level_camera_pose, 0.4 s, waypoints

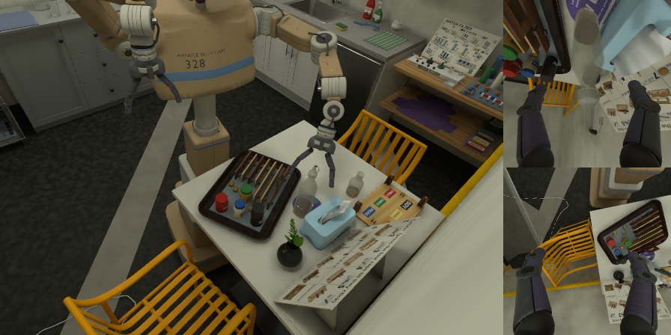R -249 541 762, 0 100 0, 88 0 47, 126, tips 0 -74 146, 0 74 147. L 259 786 727, -20 85 -49, 93 0 -38, 126, tips 0 73 146, 0 -73 147. Base. Camera 1947, 5 72 69, 100 -6 0
R438635441500600500588500547126t500500500i500500500 L565696432480585451593500462126t500500500i500500500 B500500500

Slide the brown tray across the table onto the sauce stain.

L565694432t500502500i500499500
